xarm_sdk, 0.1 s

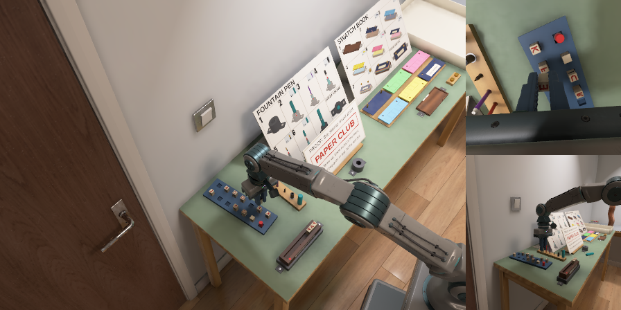R 696 -19 94, -4 6 -100, 46 89 4, 13. Base. Camera 350 627 1389, 33 -48 -81, -88 -47 -7
arm.set_servo_cartesian([696.4, -19.2, 93.8, 178.0, -3.9, 153.0])
arm.set_gripper_position(100)
base.move(0.0, 0.0, 0.0)

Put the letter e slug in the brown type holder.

arm.set_servo_cartesian([660.5, -16.2, 94.7, 176.6, -3.8, 136.1])
arm.set_gripper_position(0)
base.move(0.1, 0.0, 0.0)
